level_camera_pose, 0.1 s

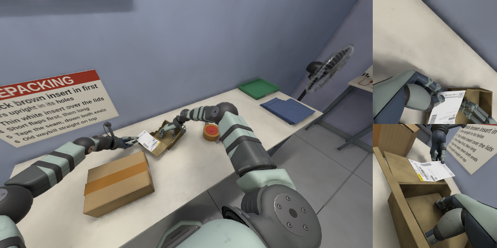R -115 634 490, -10 98 -19, -99 -8 12, 81, tips 12 -13 101, 18 88 105, 4 89 106, -10 90 102. L -284 570 433, 80 27 54, 42 -89 -18, 0, tips 13 -34 104, 20 -43 105, 3 -41 104, -8 -35 48. Base. Head -30 46. Camera 648, 0 72 69, 100 0 0
R471659373490598481401492512081t500500500i500500500m500500500r500500500 L429643358580527554542411482000t500500500i500500500m500500500r500500500 B500500500 E500500

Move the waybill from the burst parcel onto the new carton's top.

R472660372492598480401494512081t502498500i500502500m498498500 L430642358579527554544413480000t501483493i498508496m502508495r500499499
